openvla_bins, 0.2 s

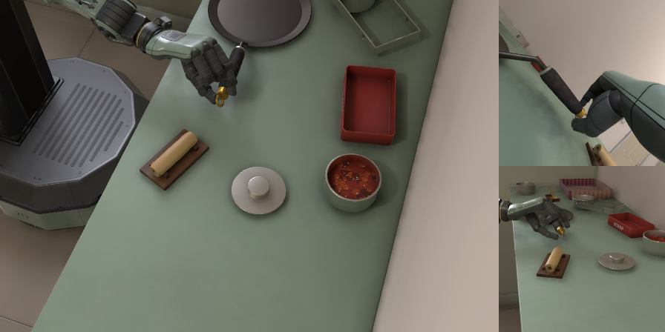R -57 -149 1355, 51 83 23, 67 -22 -71, 19, tips 20 30 148, 20 83 150, 8 53 83, -13 49 76. Camera 1122, 0 -53 -85

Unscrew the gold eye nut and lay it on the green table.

129 128 128 130 119 133 43 128 127 128 128 128 128 128 128 128 128 129 129
